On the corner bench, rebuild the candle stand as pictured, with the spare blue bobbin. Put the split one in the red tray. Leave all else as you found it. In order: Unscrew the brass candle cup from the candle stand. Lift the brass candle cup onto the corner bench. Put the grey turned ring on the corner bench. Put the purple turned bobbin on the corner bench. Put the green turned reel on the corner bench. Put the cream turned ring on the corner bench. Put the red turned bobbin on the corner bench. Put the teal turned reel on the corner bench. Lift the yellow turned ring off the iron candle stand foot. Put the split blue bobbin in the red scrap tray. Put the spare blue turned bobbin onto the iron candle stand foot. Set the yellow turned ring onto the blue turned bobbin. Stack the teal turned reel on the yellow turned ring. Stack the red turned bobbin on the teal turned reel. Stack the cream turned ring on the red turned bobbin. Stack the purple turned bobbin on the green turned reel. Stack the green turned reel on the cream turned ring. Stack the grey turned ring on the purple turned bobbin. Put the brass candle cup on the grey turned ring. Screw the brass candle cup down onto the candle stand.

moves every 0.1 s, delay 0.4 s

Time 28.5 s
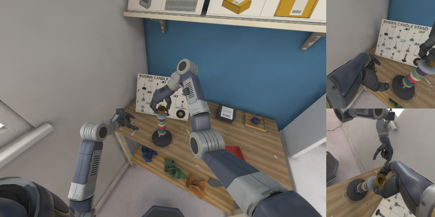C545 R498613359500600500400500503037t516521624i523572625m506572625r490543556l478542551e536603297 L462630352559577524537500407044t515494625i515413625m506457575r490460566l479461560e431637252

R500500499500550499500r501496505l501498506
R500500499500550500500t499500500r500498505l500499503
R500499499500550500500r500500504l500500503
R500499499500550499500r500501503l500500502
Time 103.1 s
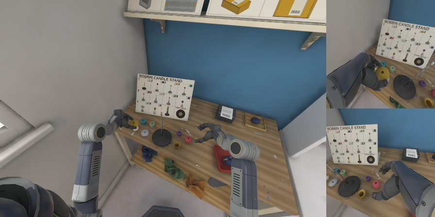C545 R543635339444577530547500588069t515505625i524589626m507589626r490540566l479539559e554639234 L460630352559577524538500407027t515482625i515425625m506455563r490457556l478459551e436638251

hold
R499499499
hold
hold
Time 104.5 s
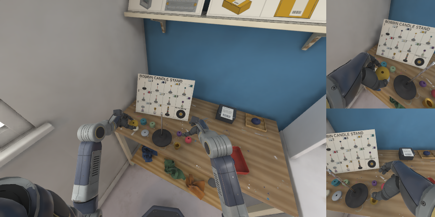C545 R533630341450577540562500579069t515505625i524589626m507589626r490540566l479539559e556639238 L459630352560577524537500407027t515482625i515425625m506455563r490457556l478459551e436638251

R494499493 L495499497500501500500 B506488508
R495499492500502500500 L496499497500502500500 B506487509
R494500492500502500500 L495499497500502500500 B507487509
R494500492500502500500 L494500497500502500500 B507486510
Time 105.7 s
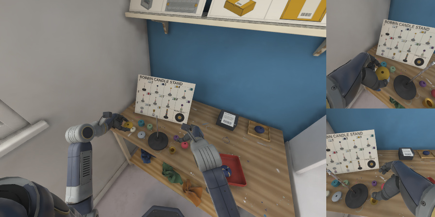C545 R525630333453577544568500573069t515505625i524589626m507589626r490540566l479539559e555639232 L452630349562576519530500405027t515482625i515425625m506455563r490457556l478459551e434638251

R494500493 L495499497500501500500 B505489508
R495500494500501500500 L496499498500502500500 B505491506
R496499495500501500500 L496499498 B504492506
R496499496500501500500 L497500498500501500500 B504493505
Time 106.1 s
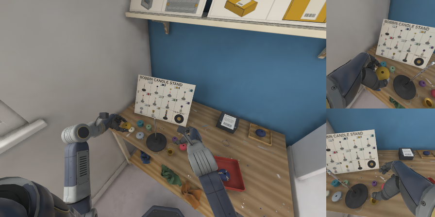C545 R522630330454577545570500571069t515505625i524589626m507589626r490540566l479539559e554639231 L450630348562577517527500404027t515482625i515425625m506455563r490457556l478459551e433638251

R497500496500501500500 L498500498 B503494504
R498500497 L499499498 B502496503
L499499499 B501497502
R499499498
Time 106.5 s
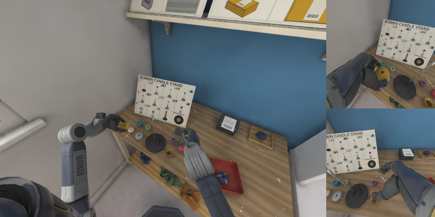C545 R520630328455577546571500570069t515505625i524589626m507589626r490540566l479539559e555639231 L448630347562577516525500403027t515482625i515425625m506455563r490457556l478459551e432637251

Lt502488498
hold
hold
hold
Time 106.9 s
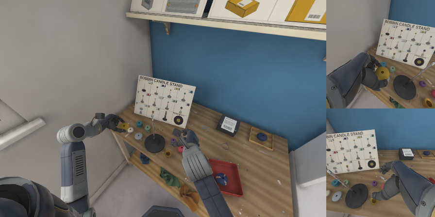C545 R519630328455577546572500570069t515505625i524589626m507589626r490540566l479539559e555639231 L448630347562577516525500403027t515482625i515425625m506455563r490457556l478459551e432637251

R511501500500502500500
R523503502500504500500
R536506504500505500500
R546507505500507500500
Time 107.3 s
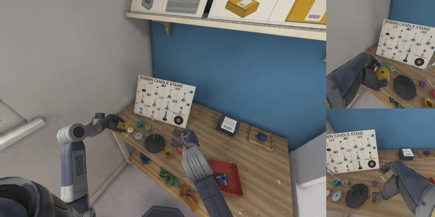C545 R519630328455577546572500570069t515505625i524589626m507589626r490540566l479539559e555639231 L448630348562577516525500403027t515482625i515425625m506455563r490457556l478459551e432637251

R551508505501509500500
R552509506501509500500
R552509506500508500500
R553508506500509500500
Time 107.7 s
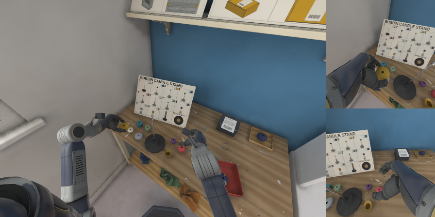C545 R534633330459577549577500564069t515505625i524589626m507589626r490540566l479539559e552638224 L448630348562577516525500403027t515482625i515425625m506455563r490457556l478459551e432637251

R553508506500509500500
R552509506500509500500
R552508507500509500500
R553508506500509500500
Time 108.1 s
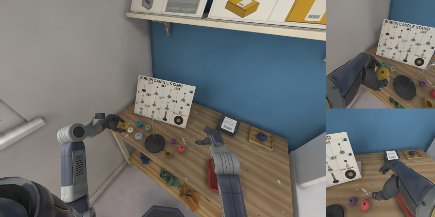C545 R557637333466577554585500553069t515505625i524589626m507589626r490540566l479539559e548638222 L448630348562577516525500403027t515482625i515425625m506455563r490457556l478459551e432637251

R553508506501509499500
R552508506500509499500
R552508506500509500500
R552508506500509500500
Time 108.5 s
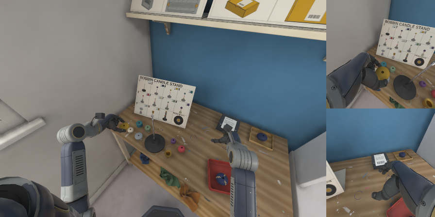C545 R580641336473577558591501542069t515505625i524589626m507589626r490540566l479539559e549639228 L448630348562577516525500403027t515482625i515425625m506455563r490457556l478459551e432637251

R552508506500509500500
R552508506501509500500
R552508506500509499500 Lt500488498
R551508506500509499500
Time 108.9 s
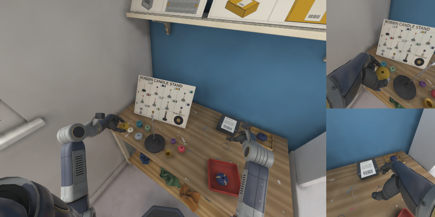C545 R604645339481577561595500530069t515505625i524589626m507589626r490540566l479539559e554639236 L448630347562577516525500403027t515482625i515425625m506455563r490457556l478459551e432637251

R551508507500509500500
R552508507500509500500e525492520
R552508506500509499500
R551509506500508499500
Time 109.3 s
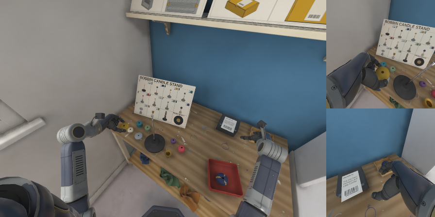C545 R627649342489577563599500517069t515505625i524589626m507589626r490540566l479539559e561638246 L448630347562577516525500403027t515482624i515425625m506455563r490457556l478459551e432637251

R545514506500508499500
R536519505500507499500
R521522502500504500500
R508521500
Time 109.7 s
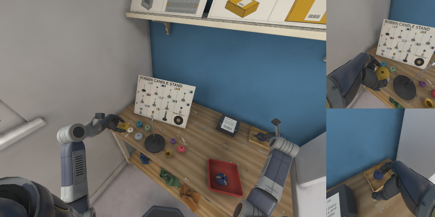C545 R650653345497577564600501505069t515505625i524589626m507589626r490540566l479539559e573633255 L447630347562577516525500403027t515482624i515425625m506455563r490457556l478459551e432637251

R501513499
hold
hold
hold
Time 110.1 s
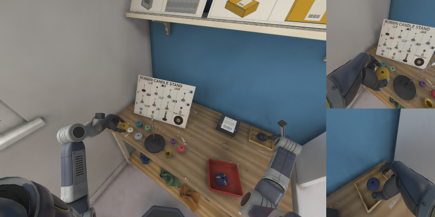C545 R661662346500577564600501498069t515505625i524589626m507589626r490540566l479539559e577630259 L447630347562577516525500403027t515482624i515425625m506455563r490457556l478459551e432637251

R501504506
R502509512500500499500
R501513514
R500517513t500502500i500497500m500496500
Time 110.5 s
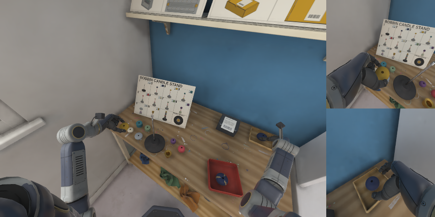C545 R661663346501577564600501498069t515505625i524589626m507589626r490540566l479539559e577630259 L447630347562577516525500403027t515482624i515425625m506455563r490457556l478459551e432637251

R500517510t500503500
R499514508
R499507504t500499500
Rt500504500i499497500m500497500r500500499
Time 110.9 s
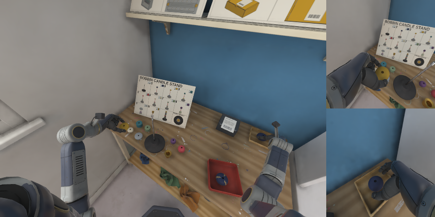C545 R662669352501577564600500498068t515505625i524588626m507588626r490540566l479539559e579628263 L447630347562577516525500403027t515482624i515425625m506455563r490457556l478459551e432637251

R499501499t500508500i499495500m499495500r500500497l500500498
Rt500507500i500497500l501500497
Rt500509499i500495500m499493499r500500497
Rt501509499i500494500m499492499r500500497l501501497
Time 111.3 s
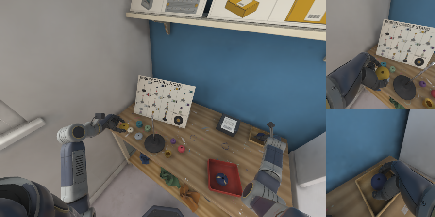C545 R662673354502577564600500498063t515507625i524585626m507585625r490540566l479539559e581627265 L447630347562577516525500403027t515482624i515425625m506455563r490457556l478459551e432637251

Rt501509499i500492499m500492499r500500497
Rt500509499i499491499m500493499r500500497l500500498
R499500498t500510499i499492499m500493499r500501497l500500498
R499497499l500500498
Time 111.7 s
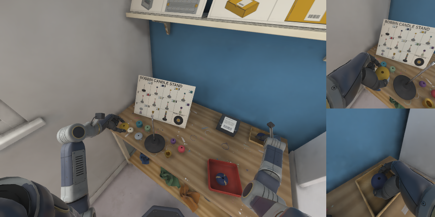C545 R662673354502577564600499498049t515516624i524580626m506579625r490540562l479539556e580627265 L448630347562577516525500403027t515482624i515425625m506455563r490457556l478459551e432637251

R500489499r500501498l500501498
R499477499
R496464498
R489457497t501511498r499501499l500501499
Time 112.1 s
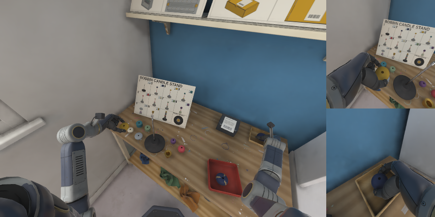C545 R662673354502577564600500498047t515516625i524578625m507577625r490541558l479539553e580627265 L447630347562577516525500403027t515482624i515425625m506455563r490457556l478459551e432637251

R476464495500497500500
R462475492500493500500
R453484490501491500500
R449489489501491500500
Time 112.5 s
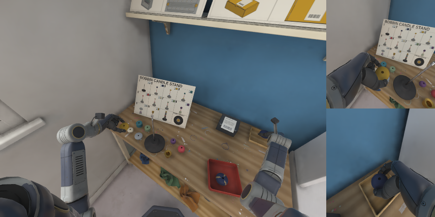C545 R660659354502577564600500498047t515516624i524578625m507577625r490541557l479541551e578628264 L447630347562577516525500403027t515482624i515425625m506455563r490457556l478459551e432637251

R448491490500491500500
R448491490500491500500
R448491489500491501500
R447491489500491501500
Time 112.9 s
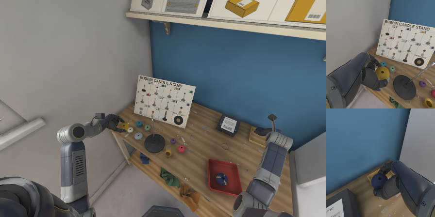C545 R641651350495576564600499509047t515516624i524578625m507577625r490542556l478541551e569634255 L447630347562577516525500403027t515482624i515425625m506455563r490457556l478459551e432637251

R447491490500491500500
R448491489500492500500
R448491489500492501500
R447492490500491501500
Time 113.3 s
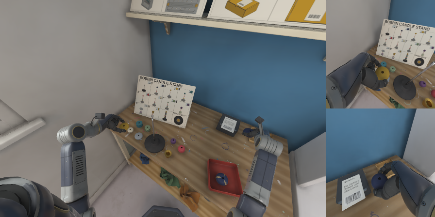C545 R618647346487577563598499522047t515516624i524578625m507577625r490542556l478541551e559638245 L448630347562577516525500403027t515482624i515425625m506455563r490457556l478459551e432637251

R448492490500491500500
R448491489500491500500
R449491489500491500500
R449491489500491500500
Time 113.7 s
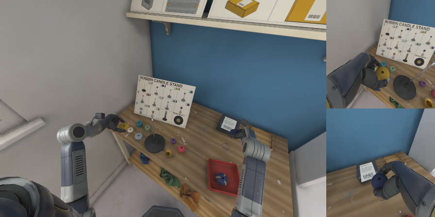C545 R595644341479577561594500533047t515516624i524578625m507577625r490542556l478541551e553639235 L448630347562577516525500403027t515482624i515425625m506455563r490457556l478459551e432637251

R449491489500491501500
R449491489500492501500
R449491490500492500500
R449491490500491500500
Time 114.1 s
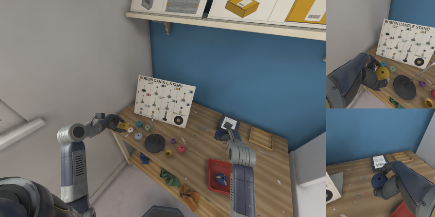C545 R572640337472577557589499545047t515516624i524578625m507577625r490542556l478541551e550638227 L448630347562577516525500403027t515482624i515425625m506455563r490457556l478459551e432637251

R448491489500491501500
R449491489500491501500
R450491490500492500500
R453491490500492500500
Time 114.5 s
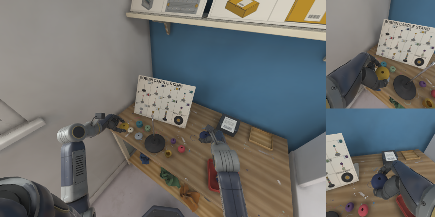C545 R549636333465577553583499556047t515516624i524578625m507577625r490542556l478541551e551638223 L448630348562577516525500403027t515482624i515425625m506455563r490457556l478459551e432637251

R463493492500494500500
R474496494500495500500
R487498496
R496499498
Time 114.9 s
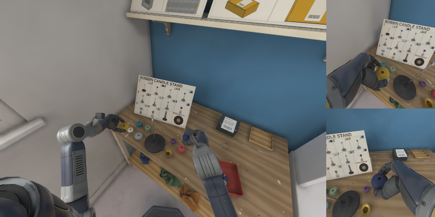C545 R526632329458577549575499566047t515516624i524578625m507577625r490542556l478541551e554638227 L448630348562577516525500403027t515482624i515425625m506455563r490457556l478459551e432637251

hold
hold
hold
hold
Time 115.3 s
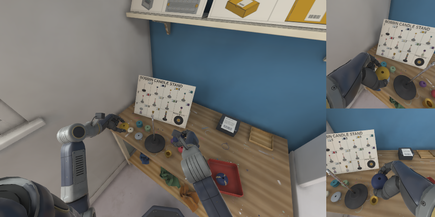C545 R519631327456577547572499569047t515516624i524578625m507577625r490542556l478541551e555639230 L448630348562577516525500403027t515482624i515425625m506455563r490457556l478459551e432637251

R502500499
hold
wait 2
R501499499
R502499499 L501499499 B499501499
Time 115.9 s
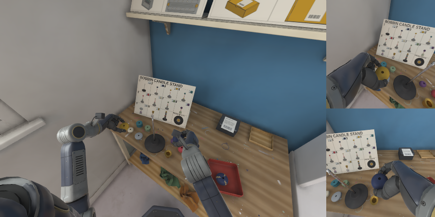C545 R519631327456577547572499569047t515516624i524578625m507577625r490542556l478541551e555639230 L448630347562577516525500403027t515482624i515425625m506455563r490457556l478459551e432637251

R503500500 L502499499 B498503498
R502500501500499500500 L502499499500499500500 B498505497
R502499502 L502499500 B497506496
R504499504500499500500 L503500501500499500500 B496507495
R505499504 L504500501500499500500 B496508494
R506499504500499500500 L505499500500499500500 B495510494
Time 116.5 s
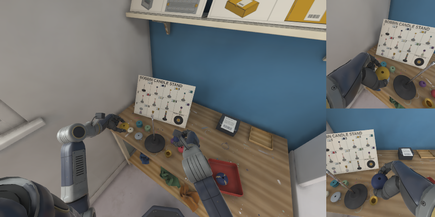C545 R520631328456577547572499569047t515516624i524578625m507577625r490542556l478541551e554639229 L448630347562577516525500403027t515482624i515425625m506455563r490457556l478459551e432637251

R506500505500498500500 L505499501500498500500 B494511493
R506500505 L505499501 B494512492
R506499505500499500500 L506499501501498500500 B494512491
R507499506500498500500 L506500502 B493513491
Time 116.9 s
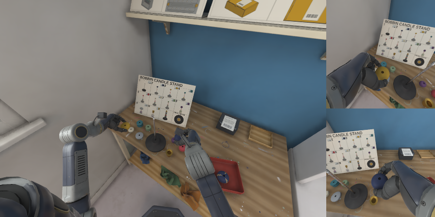C545 R521631330455577546571500570047t515516624i524578625m507577625r490542556l478541551e554639230 L449630348562577517527500404027t515482624i515425625m506455563r490457556l478459551e432637251

R508499507 L507500502500498500500 B493514491
R508499507501498500500 L506499501500498500500 B493514491
R507499507 L506499501500498500500 B493514490
R508500507500498500500 L506499502500498500500 B492514490
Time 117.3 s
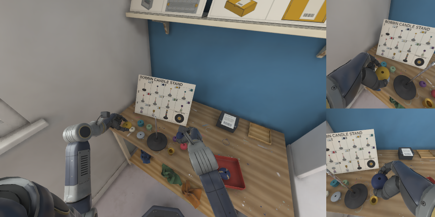C545 R524631332454577544569500572047t515516624i524578625m507577625r490542556l478541551e554639231 L452630349562576519529500404027t515482624i515425625m506455563r490457556l478459551e433638251

R508500507500498500500 L507499502500498500500 B492514490
R507499507500498500500 L506499502500498500500 B493514491
R507499507500498500500 L506499501500498500500 B493514491
R507500507 L506500502 B493513491
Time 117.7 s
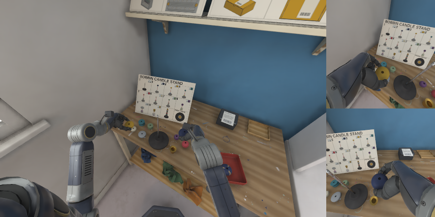C545 R527631336453577544567499574047t515516624i524578625m507577625r490542556l478541551e553639233 L455630350561577521532500405027t515482624i515425625m506455563r490457556l478459551e434638251

R506499506500499500500 L506500502500499500500 B494512491
R506498505500498500500 L505499501500498500500 B495512492
R506500505 L505499501 B495511493
R505500504500499500500 L504499501501499500500 B495509494
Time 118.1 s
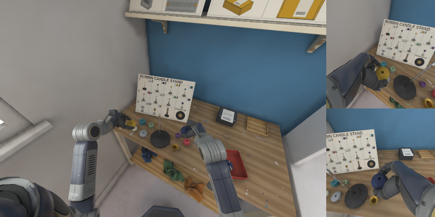C545 R531631339452577542565500576047t515516624i524578625m507577625r490542556l478541551e554639235 L457630352560577522535500406027t515482624i515425625m506455563r490457556l478459551e434638252

R504499503501499500500 L504499501501499500500 B495508495
R504499503501499501500 L504499500500499500500 B496507495
R503499502 L503500500500499500500 B497506496
R503499502 B498504497
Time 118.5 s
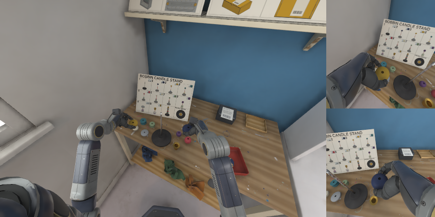C545 R533631342451577540563500578047t515516624i524578625m507577625r490542556l478541551e555639238 L459630353560577523537500407027t515482624i515425625m506455563r490457556l478459551e434638252

R502500501 B499503498
L501499499
R501500499500499500500
hold
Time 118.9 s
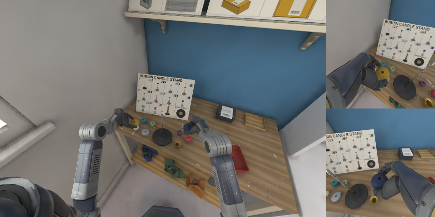C545 R534631344450576540562499578047t515516624i524578625m507577625r490542556l478541551e555639239 L460630354560576525538500408027t515482624i515425625m506455563r490457556l478459551e435638253

L501499499
R500499499
hold
hold
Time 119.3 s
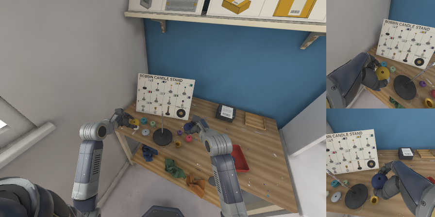C545 R534631344449577540562500579047t515516624i524578625m507577625r490542556l478541551e555639239 L460630353560576525538500408027t515482624i515425625m506455563r490457556l478459551e435638252

R494491501 Lt502488498
R487481503
R478469507
R471461509
R467459511
